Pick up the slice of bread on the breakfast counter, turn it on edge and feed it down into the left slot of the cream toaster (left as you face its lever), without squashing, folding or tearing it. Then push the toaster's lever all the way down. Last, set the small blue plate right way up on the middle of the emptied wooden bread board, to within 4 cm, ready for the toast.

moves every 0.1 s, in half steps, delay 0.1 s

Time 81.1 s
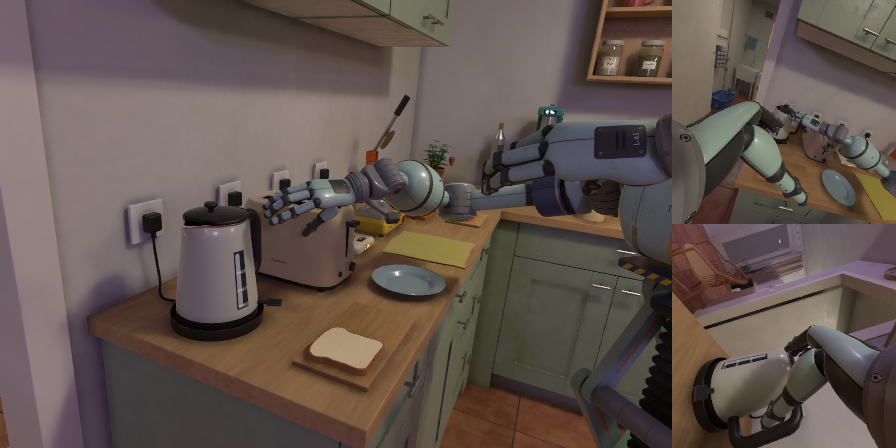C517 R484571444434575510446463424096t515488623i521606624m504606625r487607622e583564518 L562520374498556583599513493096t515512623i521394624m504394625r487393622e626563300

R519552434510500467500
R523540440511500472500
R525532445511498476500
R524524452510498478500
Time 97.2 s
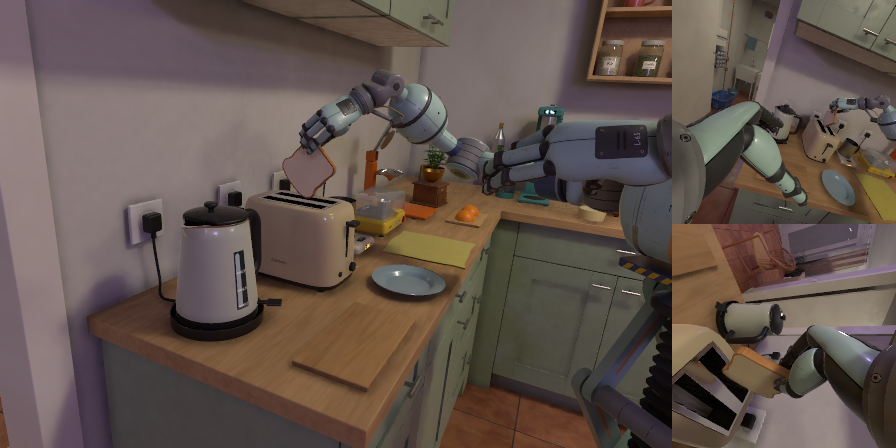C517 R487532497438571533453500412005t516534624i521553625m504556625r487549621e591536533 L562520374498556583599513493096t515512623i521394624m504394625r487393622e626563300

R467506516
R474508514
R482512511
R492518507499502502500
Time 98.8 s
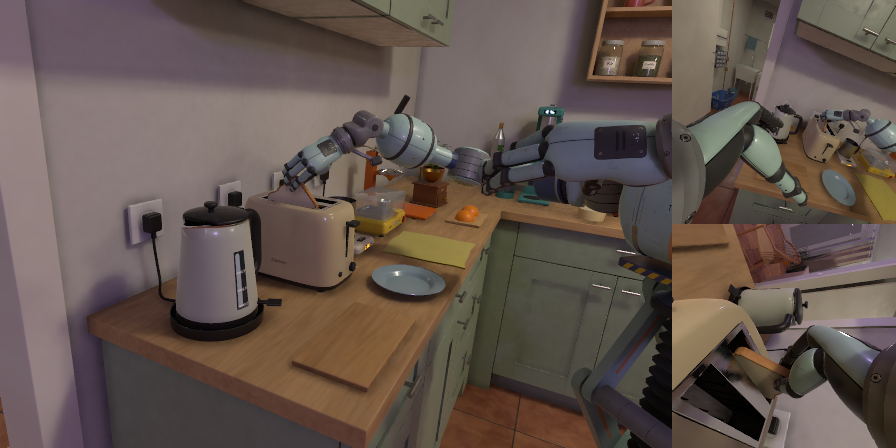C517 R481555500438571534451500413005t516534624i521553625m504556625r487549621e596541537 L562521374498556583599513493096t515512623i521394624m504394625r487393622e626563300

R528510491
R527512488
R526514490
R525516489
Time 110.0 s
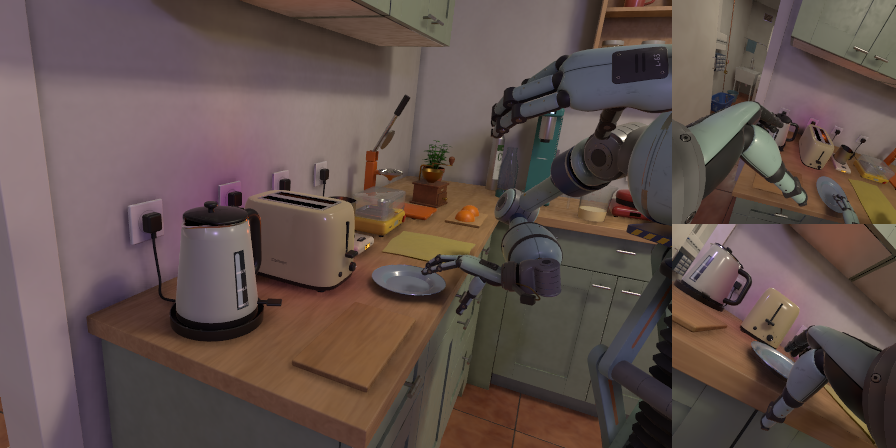C517 R570607480443577530433436537096t515488623i521605624m504606625r487607622e631569537 L562504374498556583599513493096t515512623i521394624m504394625r487393622e626547300

R505528509e520520489
R505530509e525524487
R504528506e522524486
R503522503e514524484
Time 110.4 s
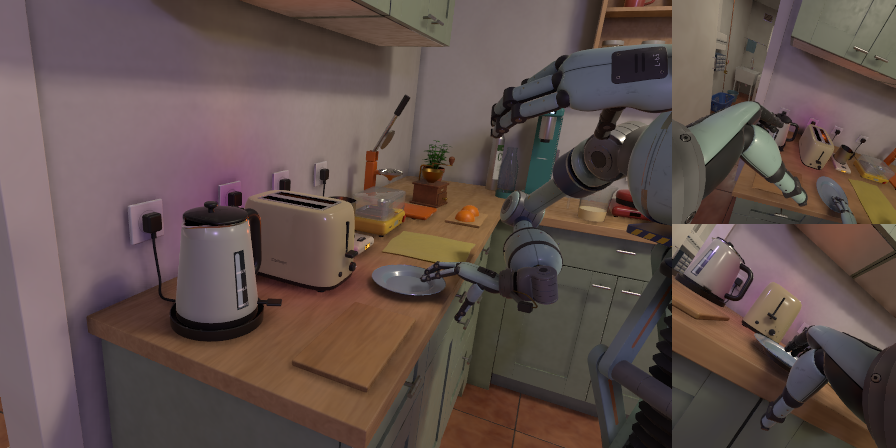C517 R571614482443577530433436537096t515488623i521605624m504606625r487607622e638572536 L562504374498556583599513493096t515512623i521394624m504394625r487393622e626547300

R502516501
R502510501
hold
R504500502
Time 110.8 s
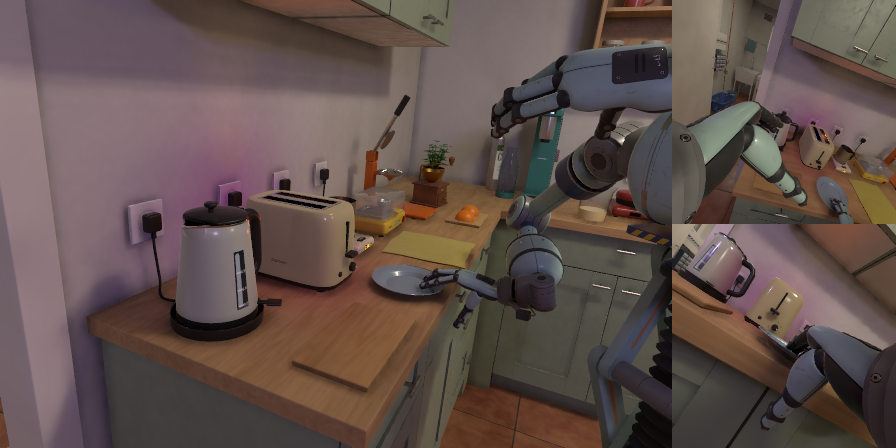C517 R570617482443577530433436536096t515488623i521605624m504606625r487607622e639573536 L562504374498556583599513493096t515512623i521394624m504394625r487393622e626547300

hold
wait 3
R511498496
R522498490e515522482
R533500486e532530477
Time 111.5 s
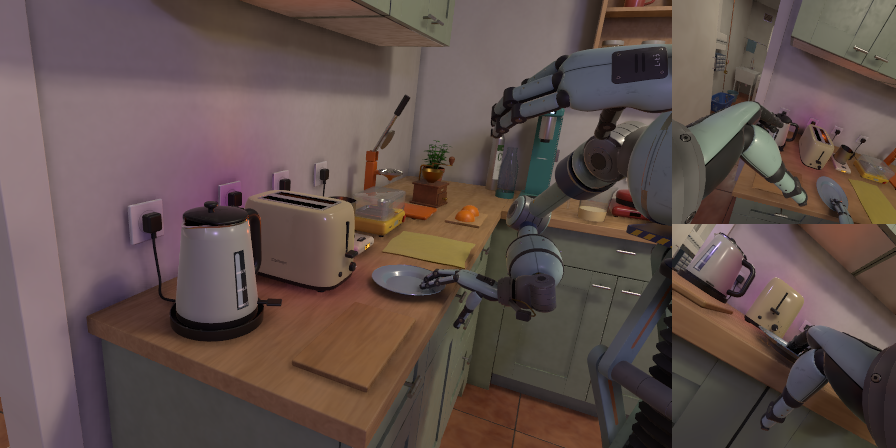C517 R572617481443577530433436536096t515488623i521605624m504606625r487607622e641574535 L562504374498556583599513493096t515512623i521394624m504394625r487393622e626547300

R538500484e540532474
R541500483e544532472
R539500482e544530472
R527496488i500497501e531524475
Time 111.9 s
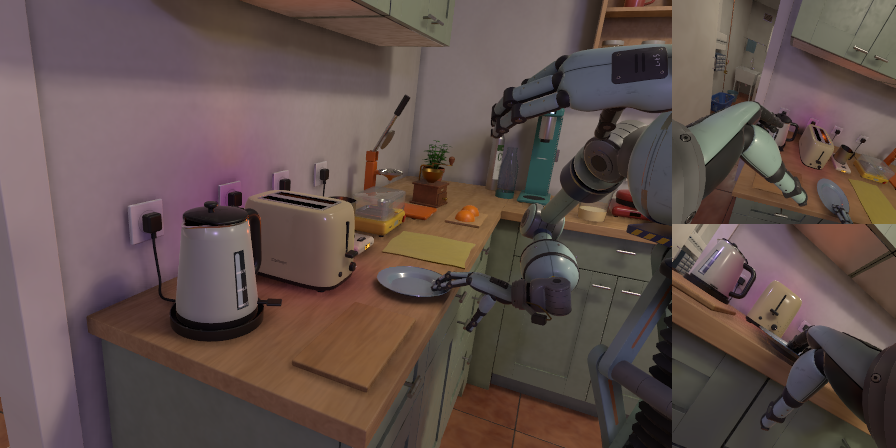C517 R580617477443577530433436537096t515488623i521608623m504607625r487608622e652578531 L562504374498556583599513493096t515512623i521394624m504394625r487393622e626547300

R516490494r500499500e517518481
R507478499i500497501
R502470501
R501478503502500501500i501500500
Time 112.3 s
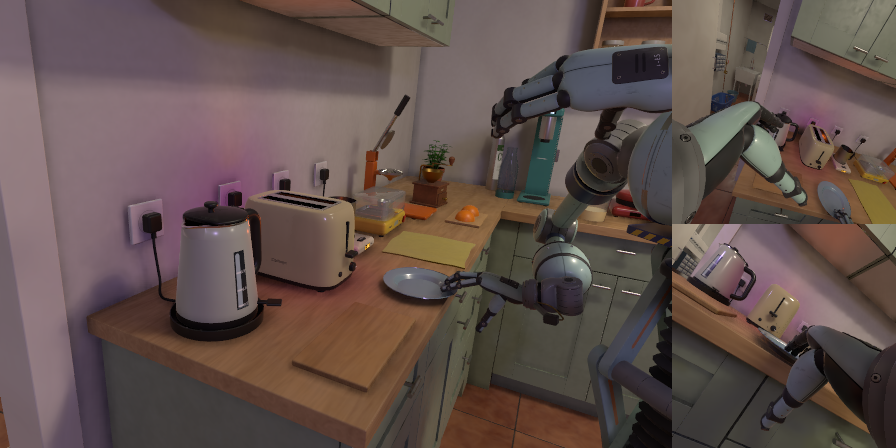C517 R582613476443577530433436537096t515488623i521605624m504606625r487607622e656579530 L562504374498556583599513493096t515512623i521394624m504394625r487393622e626547300

R501492503i500501500
hold
hold
hold
hold
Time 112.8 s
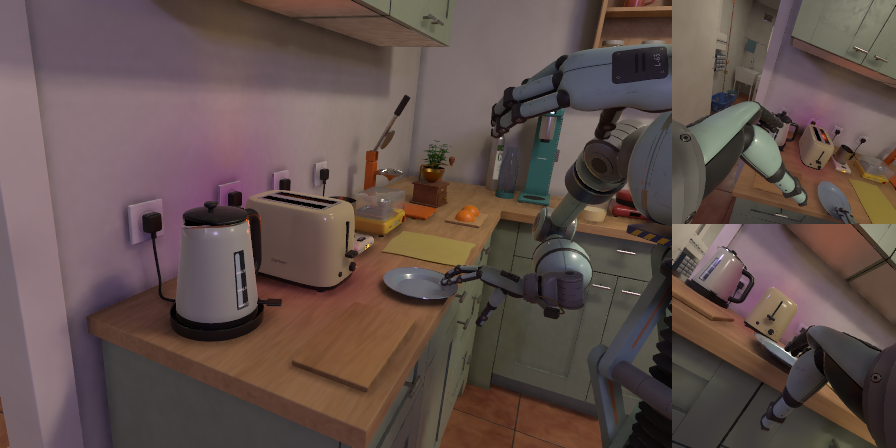C517 R581612476443576530433435536096t515487623i521606624m504606625r487607622e656579531 L562504374498556583599513493096t515512623i521394624m504394625r487393622e626547300

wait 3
R504500502504500506500t500508501i500497501m500496500r500497500
R503500503507500514500t500511501i500493501m500493500r500493500
R503500503512500523500t500513501i500490501m500490500r500490500e508522477
R503500503514500528500t500512500i500490500m500489500r500489500e520526470
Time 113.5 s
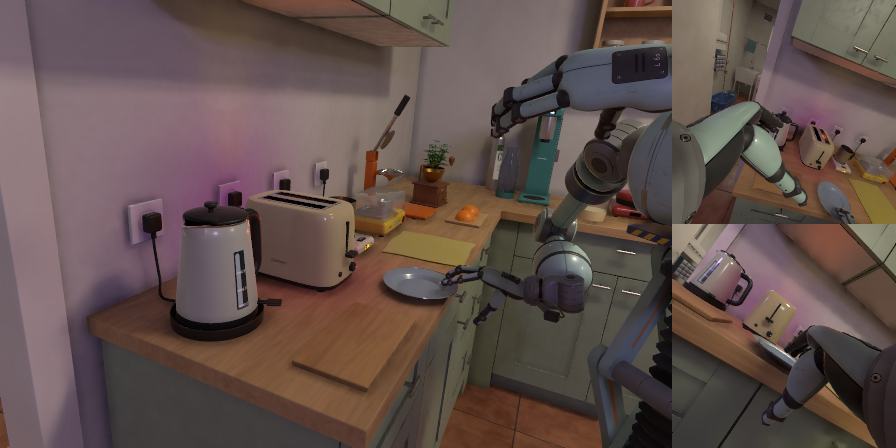C517 R581611477436569534439427532086t515498624i521598626m504600625r487600622e657580529 L562504374498556583599513493096t515512623i521394624m504394625r487393622e626547300

R503500503515500531500t500511500i500490500m500489500r500489500
R502498505515500531500t500512500i500490500m500489500r500489500
R502500505515500529500t500511500i500489500m500489500r500489500
R502500505515500529500t500512500i500489500m500489500r500489500e502524470
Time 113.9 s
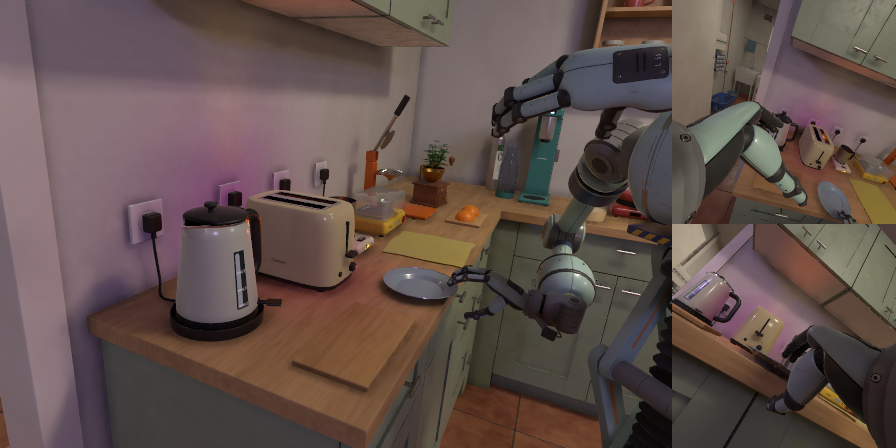C517 R580610478423548541457412523059t515512624i521586625m504586625r487586622e660583526 L562504374498556583599513493096t515512623i521394624m504394625r487393622e626547300

R503500503515500531500t500509500i500489500m500489500r500489500e511528466
R503500503516500532500t500502500i500494500m500493500r500494500
R500500504515500529500t500502500i500495500m500495500r500495500e497526468
R500500504514500528500t500498500i500499500m499500500r500496500e503526464
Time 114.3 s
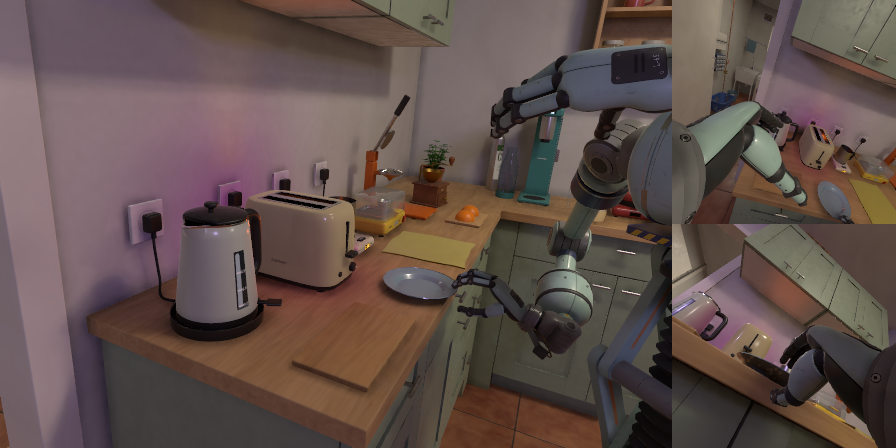C517 R580610478414524545479403511042t515519624i521576626m504575625r487576622e663587520 L562504374498556583599513493096t515512623i521394624m504394625r487393622e626547300

R502500505513500524500t500510498i500493499m500497499
R501500503510500518500t500499500i500498500m500499500e495520473
R501498503504500511500t500501500
Rt501512498i500493499m500496500
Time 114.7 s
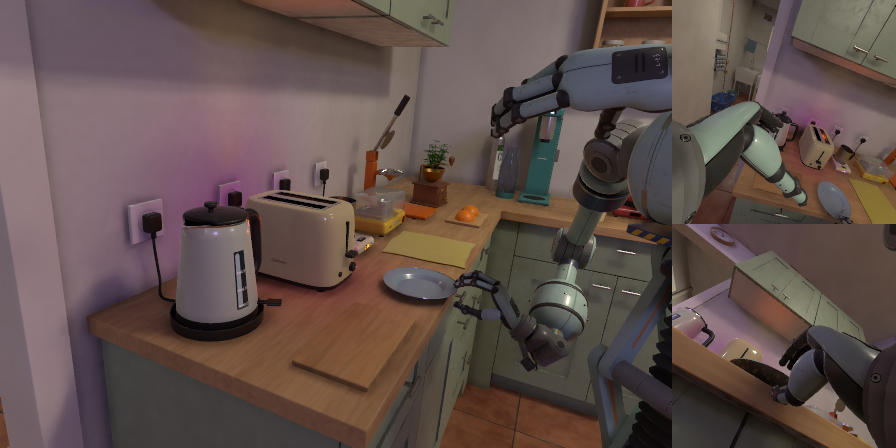C517 R580609479412509547492400504037t515521624i521572625m504574625r487573622e665589516 L562504374498556583599513493096t515512623i521394624m504394625r487393622e626547300

R502500501t500500501i500501500m500499500
Rt500505499i500497499m500498499
R502498501t499496501i500501500m500499500r500498500
R496488505t500502500i500497500m500496500r500494500
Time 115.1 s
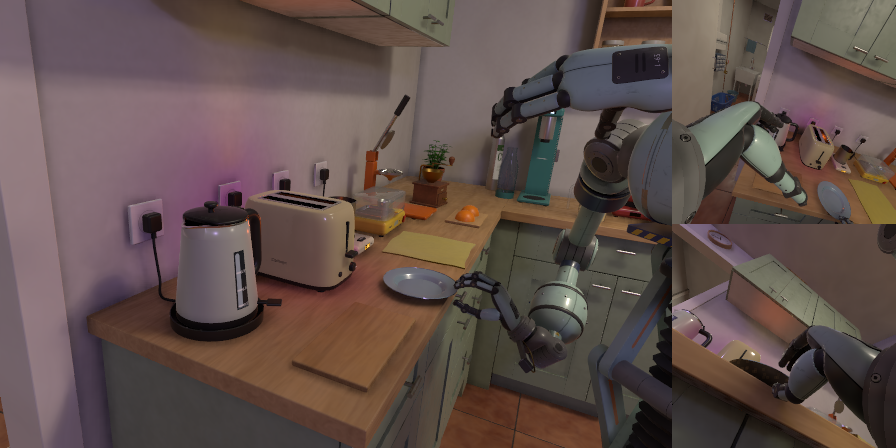C517 R580609479412509547493400504029t515526624i521569625m504571625r487572622e665589517 L562504374498556583599513493096t515512623i521394624m504394625r487393622e626547300

R491482509
R489484510t500503501i500497501m500496501r500494500
R490490508t500503500i500497500m500496500r500494500
R490496507t500503500i500496500m500495500r500494500
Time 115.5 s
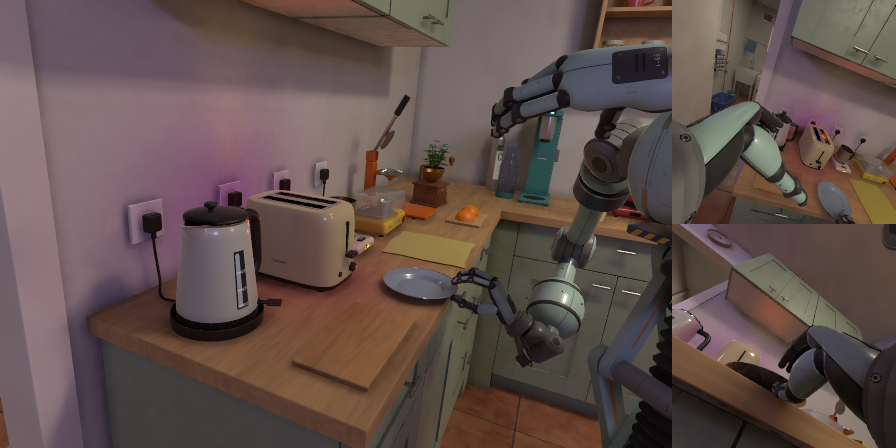C517 R577606481412509546492400504023t515528624i521566625m504567625r487565622e663588519 L562504374498556583599513493096t515512623i521394624m504394625r487393622e626547300

R493502506t500504500i500495500m500495500r500494500
R497504503m500495500r500494500
R499504502t500498500i500495500m500495500r500494500
R501506503i500495500m500495500r500494500
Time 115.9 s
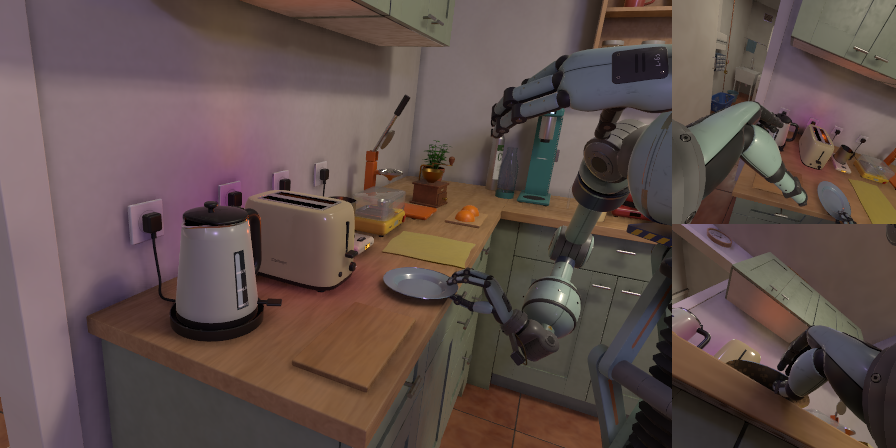C517 R576607481412509547492400504015t515532624i521562625m504561625r487558622e663588518 L562504374498556583599513493096t515512623i521394624m504394625r487393622e626547300

R501506503t500496500i500495500m500495500r500494499
Ri500495500m500495500r500495499
Ri500494500m500495500
Ri500494500m500495500r500499500
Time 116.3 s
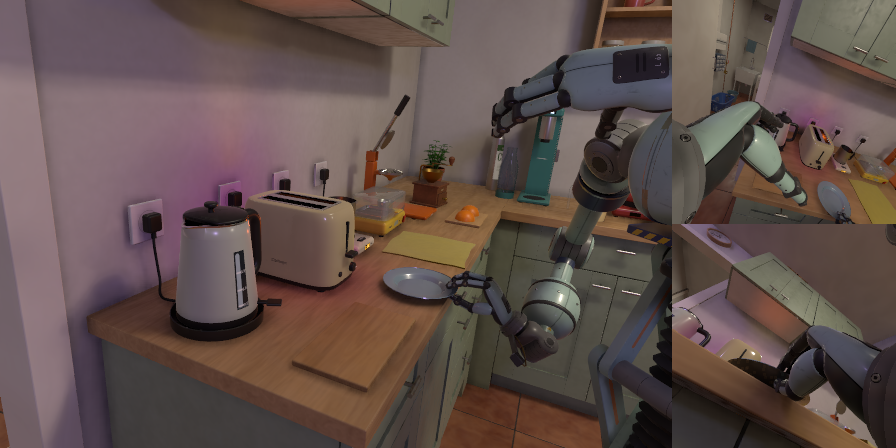C517 R576607481412508547493400504006t516534623i521556626m504555625r487553622e662588518 L562504374498556583599513493096t515512623i521394624m504394625r487393622e626547300

Rt500504499i500496498m500498499r501498499
Rt502519493i499489494m500495496r501496498
Rt504533484i499482489m501492494r501494497
Rt505534482i499480489m501490494r501493497
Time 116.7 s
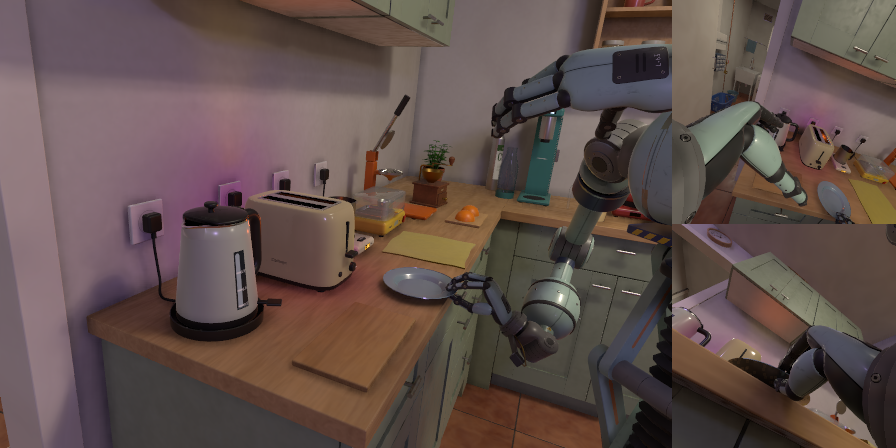C517 R575608481412509547492400504000t516537622i520551624m504552624r488553622e662588518 L562504374498556583599513493096t515512623i521394624m504394625r487393622e626547300

R503490499505500502500t504534482i499479489m501489494
R502480501508500506500
R500470500511500509500
R497466497513500510500i499477488m501490495
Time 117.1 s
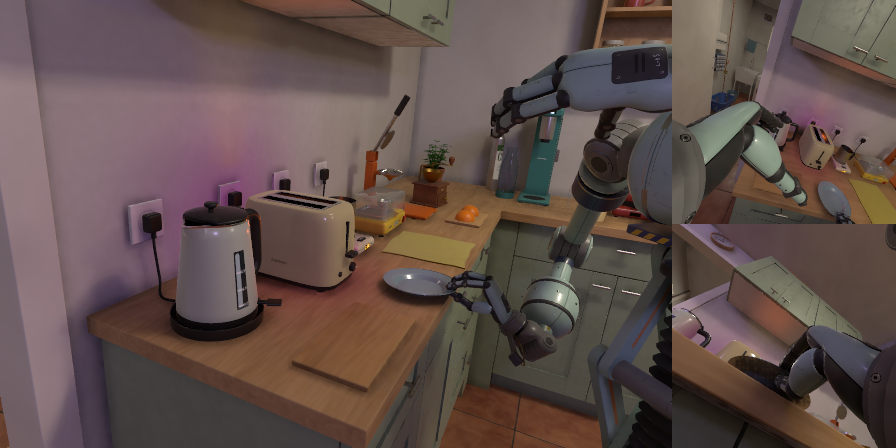C517 R575605481412505547495400500000t516539622i521552625m504551624r488551621e662587520 L562504374498556583599513493096t515512623i521394624m504394625r487393622e626547300

R493464486511500509500
R489464475510498507500t503532483i498475486
R481466460508496506500
R475472449505494504500
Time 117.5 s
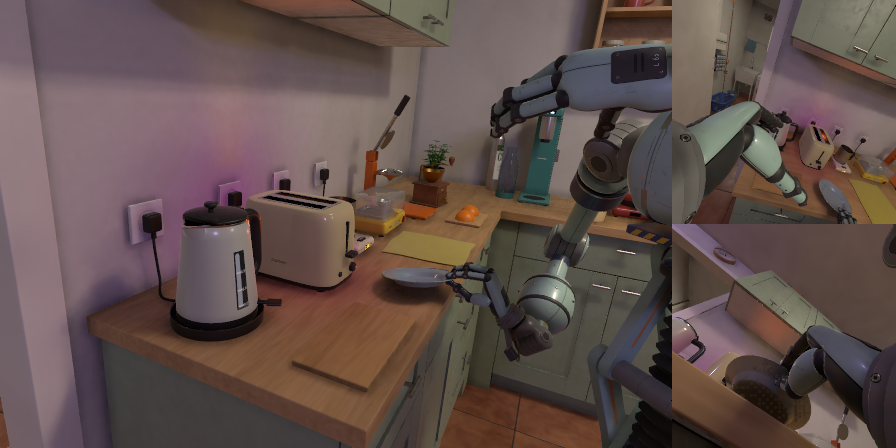C517 R572597476411496546500400491000t517539622i521553625m505551624r488550621e659588519 L562504374498556583599513493096t515512623i521394624m504394625r487393622e626547300

R468478435501492503500
R463484426501492503500
R458490417501492503500
R457494415501490503500
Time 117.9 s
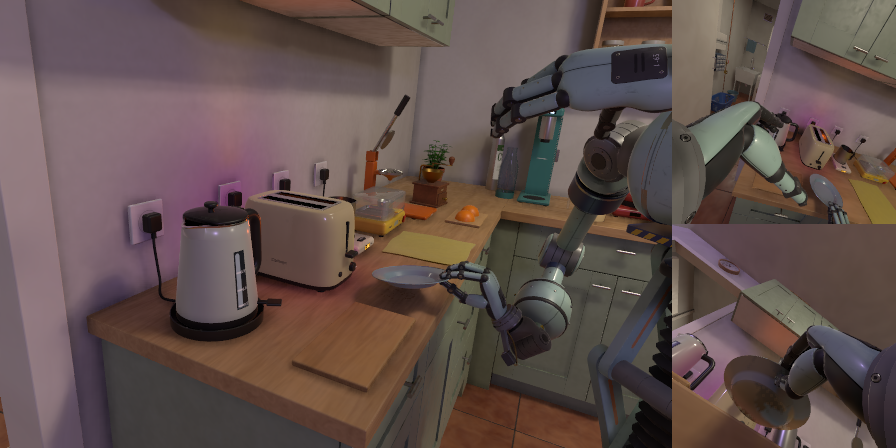C517 R564594462409495542501400491000t518539622i521553625m505550624r488550621e652595509 L562504374498556583599513493096t515512623i521394624m504394625r487393622e626547300

R457494415501490503500
R457496415502490501500
R458498417502490501500
R459498420502490501500
